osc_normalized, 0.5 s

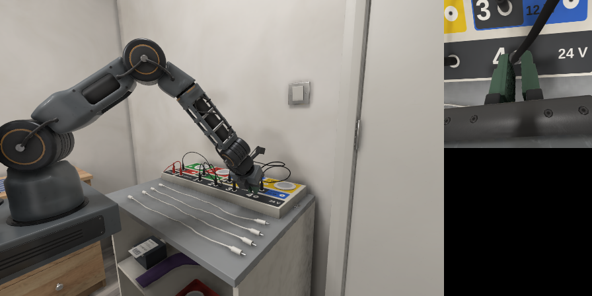R 582 -259 861, 60 3 -80, 8 -100 2, 12. Base. Camera -15 -639 1140, 74 65 -18, 66 -75 -3

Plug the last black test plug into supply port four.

[-0.002, 0.001, -0.076, 0.000, 0.000, 0.000, 1.00, 0.000, 0.000, 0.000]
